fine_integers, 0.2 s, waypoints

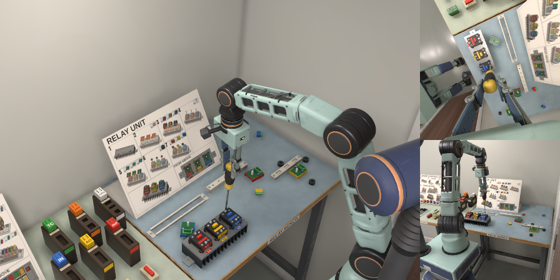R 504 87 275, -1 -4 -100, 100 -1 -1, 31. Base. Camera -337 883 1382, 58 -49 -65, -62 -78 4
50398,8723,27498,22244,21929,-571,3071,0,0,0

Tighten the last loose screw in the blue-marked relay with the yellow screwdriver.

50622,8721,27498,16700,26307,-494,2205,-1,-1,0
